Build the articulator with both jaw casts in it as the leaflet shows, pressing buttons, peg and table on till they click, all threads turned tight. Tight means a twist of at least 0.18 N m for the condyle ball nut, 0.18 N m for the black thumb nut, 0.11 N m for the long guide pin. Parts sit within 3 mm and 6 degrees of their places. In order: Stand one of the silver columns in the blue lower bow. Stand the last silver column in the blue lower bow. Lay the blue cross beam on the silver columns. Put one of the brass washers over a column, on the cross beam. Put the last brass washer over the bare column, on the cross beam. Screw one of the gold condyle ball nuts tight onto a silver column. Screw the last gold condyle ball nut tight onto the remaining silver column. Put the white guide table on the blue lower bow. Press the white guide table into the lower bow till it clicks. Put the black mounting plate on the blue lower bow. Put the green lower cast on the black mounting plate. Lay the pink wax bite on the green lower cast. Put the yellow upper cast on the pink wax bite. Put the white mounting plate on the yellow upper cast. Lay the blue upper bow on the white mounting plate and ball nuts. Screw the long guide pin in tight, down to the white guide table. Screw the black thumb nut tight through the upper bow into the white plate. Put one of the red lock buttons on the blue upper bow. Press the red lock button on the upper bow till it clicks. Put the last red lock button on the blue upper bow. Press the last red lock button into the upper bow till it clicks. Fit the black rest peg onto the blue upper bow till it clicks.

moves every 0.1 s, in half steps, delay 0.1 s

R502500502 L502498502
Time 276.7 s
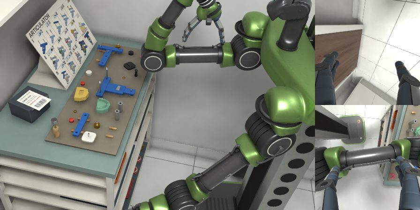C544 R561690545500600500400500503126t500425646i512574647m488574647e514714546 L452842385455588485589545494126t500575645i512426647m488426647e544772418

R502498502 L502496500
R502492502e500498500 L502490500e496490499
R502484502e500490500 L502482500e496482499
R502476502e500480500 L500474502e496472499
R504468501e500474500 L502466502e496464499
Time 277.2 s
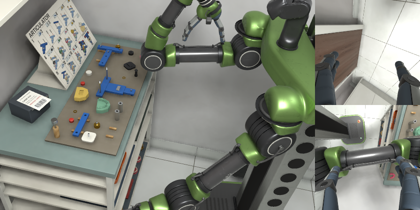C544 R561689545500600500400500503126t500425646i512574647m488574647e514714546 L452841385455588485589545494126t500575645i512426647m488426647e544771418

R504460501e500464500 L502458502e496456499
R502452502e500456500 L502450502e496448499
R502444502e500448500 L502442502e496444499
R502436502e500440500 L502434502e498442500
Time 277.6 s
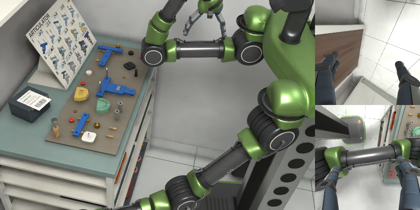C544 R561682545500600500400500503126t500425646i512574647m488574647e514708546 L452834385455588485589545494126t500575645i512426647m488426647e544765418

R502434502e500438500 L502432500e498442500
R502436502e500440500 L502434500e498442500
R502440502e500444500 L502438500e496442499
R502444502e500448500 L502442502e496442499
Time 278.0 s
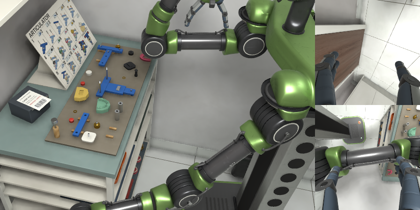C544 R561672545500600500400500503126t500425646i512574647m488574647e514698546 L452824385455588485589545494126t500575645i512426647m488426647e544757418

R502444502e500448500 L502442502e496440499
R502444502e500448500 L502442502e496440499
R504446501e500450500 L502444502e496440499
R504444501e500448500 L502442502e496440499
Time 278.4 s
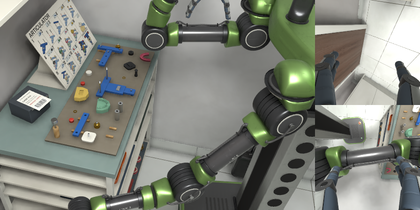C544 R561663545500600500400500503126t500425646i512574647m488574647e514689546 L452815385455588485589545494126t500575645i512426647m488426647e544748418

R504444501e500450500 L502444500e496438499
R502442502e500446500 L502440500e496438499
R502444502e500448500 L502442500e496438499
R502442502e500446500 L502438502e496440499
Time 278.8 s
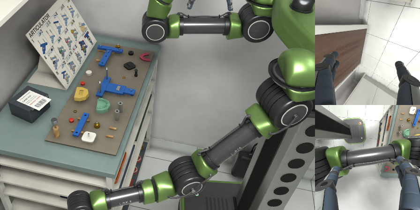C544 R561654545500600500400500503126t500425646i512574647m488574647e514680546 L452806385455588485589545494126t500575645i512426647m488426647e544739418

R502442502e500446500 L502440502e496440499
R502442502e500446500 L502440502e496440499
R502444502e500448500 L502442502e496440499
R502444502e500450500 L502444502e496440499
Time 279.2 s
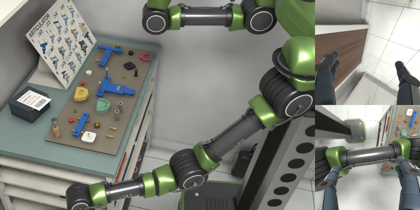C544 R561645545500600500400500503126t500425646i512574647m488574647e514671546 L452797385455588485589545494126t500575645i512426647m488426647e544730418

R504446501e500450500 L502444502e496440499
R504446501e500450500 L502444502e496440499
R504446501e500450500 L502444502e496440499
R502442502e500446500 L502440500e496440499
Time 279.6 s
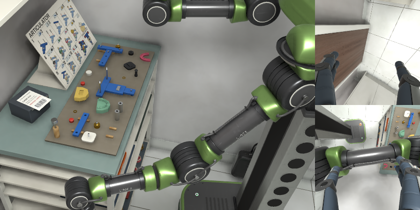C544 R561637545500600500400500503126t500425646i512574647m488574647e514662546 L452788385455588485589545494126t500575645i512426647m488426647e544721418

R502442502e500446500 L502440500e496440499
R502442502e500448500 L502440500e496440499
R502446502e500450500 L502444502e496440499
R504444501e500448500 L502442502e496440499
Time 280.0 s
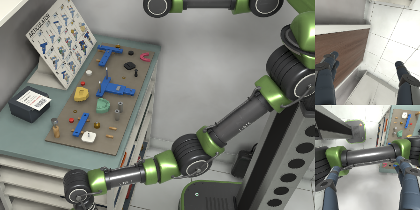C544 R561628545500600500400500503126t500425646i512574647m488574647e514653546 L452779385455588485589545494126t500575645i512426647m488426647e544712418

R504446501e500450500 L502444502e496440499
R504444501e500448500 L502442502e496440499
R502446502e500452500 L502444502e494440499
R502446502e500450500 L502444502e496440499
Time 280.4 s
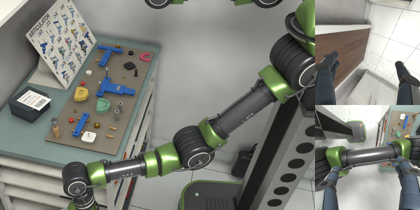C544 R561619545500600500400500503126t500425646i512574647m488574647e514644546 L452771385455588485589545494126t500575645i512426647m488426647e544704418

R502446502e500450500 L502444502e496440499
R502442502e500448500 L502440502e496440499
R504444501e500448500 L502442502e496440499
R504444501e500448500 L502442502e496440499
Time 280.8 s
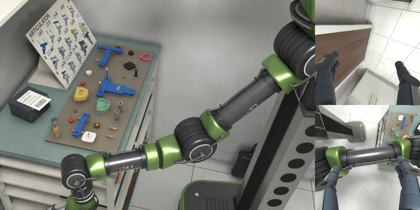C544 R561610545500600500400500503126t500425646i512574647m488574647e514636546 L452762385455588485589545494126t500575645i512426647m488426647e544695419

R504444501e500448500 L502442502e496440499
R502444502e500448502 L502442502e496440499
R502446502e500450502 L502444500e496440499
R502446502e500452502 L502444500e496440499
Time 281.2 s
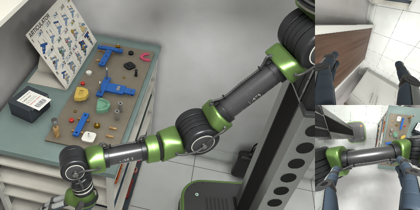C544 R561601545500600500400500503126t500425646i512574647m488574647e514627546 L452753385455588485589545494126t500575645i512426647m488426647e544686419

R504448501e500454502 L502446500e494440499
R504452501e502458502 L502450502e494440499
R504460501e502466502 L504458501e494442499
R502470502e502474502 L504468501e494452499
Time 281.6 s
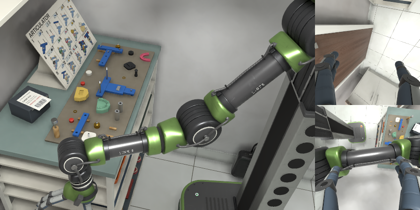C544 R561594545500600500400500503126t500425646i512574647m488574647e514619546 L452745385455588485589545494126t500575645i512426647m488426647e544678418

R502478502 L504476501e494466499
hold
hold
hold
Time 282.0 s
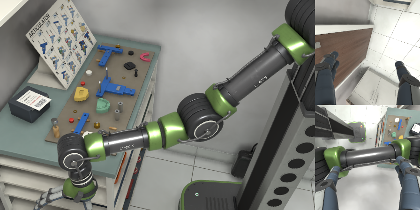C544 R561590545500600500400500503126t500425646i512574647m488574647e514615546 L452742385455588485589545494126t500575645i512426647m488426647e544672418

hold
R507492503500500482500t500507500i500493500m500493500 L516496519502496500500t500492500i500508500m500508500
R509482504500502459500t500512500i500488500m500488500 L533498540506492499500t500488500i500512500m500512500
R502466508499504425500t500511500i500489500m500489500 L560500573509484502500t500489500i500511500m500511500
R486450511499506396500t500511499i500490499m500490499 L580502602512476508500t500489500i500511500m500511500
